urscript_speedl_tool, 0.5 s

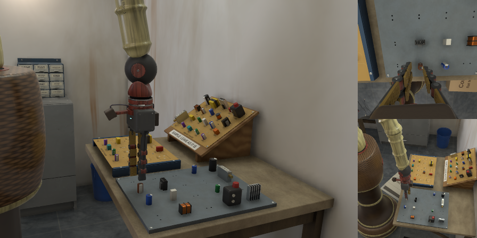R -94 351 853, 0 100 1, 42 1 -91, 27. Camera 412, 1 23 97, 100 -4 0

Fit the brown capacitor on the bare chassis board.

speedl(in_tool([0.000, 0.011, 0.008, 0.00, 0.00, 0.00]), a=5)
rq_move(202)
